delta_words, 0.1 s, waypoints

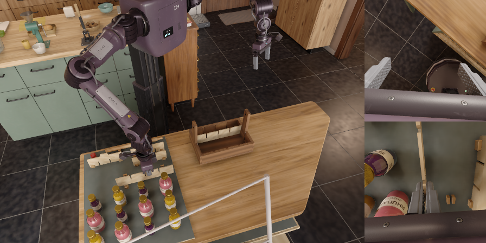R -196 986 661, 0 100 0, -26 0 97, 3. L 386 787 1202, 13 99 -11, -67 0 -75, 110. Base. Camera 1070, -3 71 70, 100 5 0

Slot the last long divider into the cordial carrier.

R right 70 up 20 away 20 tipaway 0 close 3 L right 1 away 1 tipnear 1 ccw 1 B500500500
